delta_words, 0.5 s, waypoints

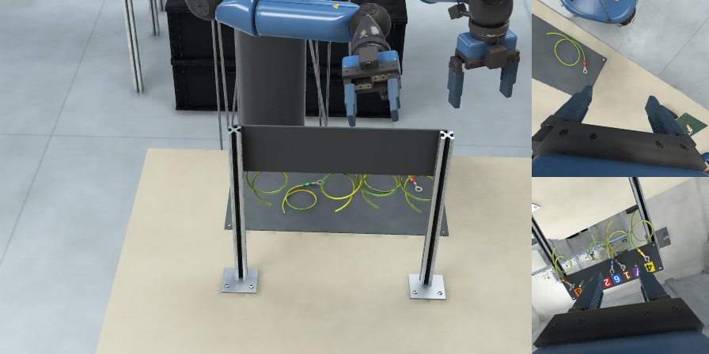R 163 878 1182, -6 17 -98, 98 -20 -9, 60. L 380 953 1339, 3 100 -6, 96 -1 29, 94. Camera 1935, -1 65 76, 100 2 0

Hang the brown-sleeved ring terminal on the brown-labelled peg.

done
